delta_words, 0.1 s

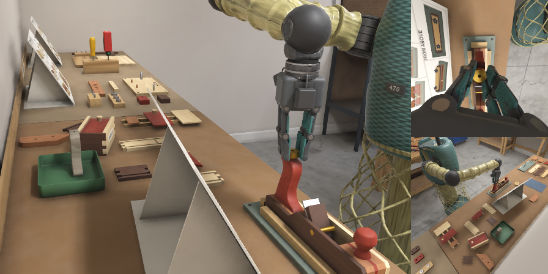R 185 293 771, 0 100 0, 100 0 5, 23. Base. Camera 1324, 1 34 94, 100 -3 0

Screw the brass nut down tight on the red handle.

R right 0 cw 25 close 10 B500500500
